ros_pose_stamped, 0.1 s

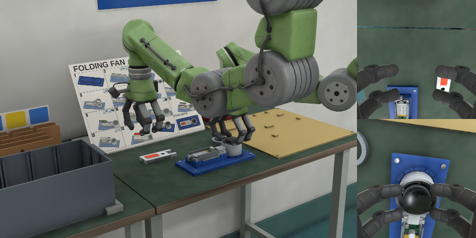R 443 -110 829, 0 -1 -100, -100 6 0, 33, tips 19 -24 130, 18 25 131, -18 25 130, -18 -25 130. L 538 148 909, 0 0 -100, 98 -21 0, 45, tips 19 31 131, 18 -30 131, -18 -30 130, -18 30 131. Base. Camera -369 913 1327, 68 -67 -31, -71 -70 -3
right_pose: {position: {x: 0.4427, y: -0.1101, z: 0.8287}, orientation: {x: 0.684, y: -0.729, z: 0.003, w: 0.001}}
right_gripper: {position: 0.0332}
right_thumb: {thumb_x: 0.0185, thumb_y: -0.0244, thumb_z: 0.1301}
right_index: {index_x: 0.0184, index_y: 0.0249, index_z: 0.1305}
right_middle: {middle_x: -0.0184, middle_y: 0.0249, middle_z: 0.1303}
right_ring: {ring_x: -0.0184, ring_y: -0.0254, ring_z: 0.1303}
left_pose: {position: {x: 0.5383, y: 0.1481, z: 0.9094}, orientation: {x: 0.779, y: 0.627, z: 0.001, w: 0.000}}
left_gripper: {position: 0.0448}
left_thumb: {thumb_x: 0.0185, thumb_y: 0.0307, thumb_z: 0.1308}
left_index: {index_x: 0.0184, index_y: -0.0301, index_z: 0.1307}
left_middle: {middle_x: -0.0184, middle_y: -0.0301, middle_z: 0.1303}
left_ring: {ring_x: -0.0184, ring_y: 0.0301, ring_z: 0.1307}
base: {forward: 0.0000, left: 0.0000, turn_left: 0.000}

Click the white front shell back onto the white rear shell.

right_pose: {position: {x: 0.4436, y: -0.1101, z: 0.8341}, orientation: {x: 0.684, y: -0.729, z: 0.003, w: 0.001}}
right_gripper: {position: 0.0337}
right_thumb: {thumb_x: 0.0185, thumb_y: -0.0243, thumb_z: 0.1301}
right_index: {index_x: 0.0184, index_y: 0.0254, index_z: 0.1307}
right_middle: {middle_x: -0.0184, middle_y: 0.0254, middle_z: 0.1305}
right_ring: {ring_x: -0.0184, ring_y: -0.0249, ring_z: 0.1304}
left_pose: {position: {x: 0.5403, y: 0.1433, z: 0.9072}, orientation: {x: 0.779, y: 0.627, z: 0.002, w: -0.002}}
left_gripper: {position: 0.0450}
left_thumb: {thumb_x: 0.0185, thumb_y: 0.0303, thumb_z: 0.1312}
left_index: {index_x: 0.0184, index_y: -0.0303, index_z: 0.1302}
left_middle: {middle_x: -0.0184, middle_y: -0.0304, middle_z: 0.1303}
left_ring: {ring_x: -0.0184, ring_y: 0.0304, ring_z: 0.1302}
base: {forward: -0.0001, left: 0.0000, turn_left: 0.000}
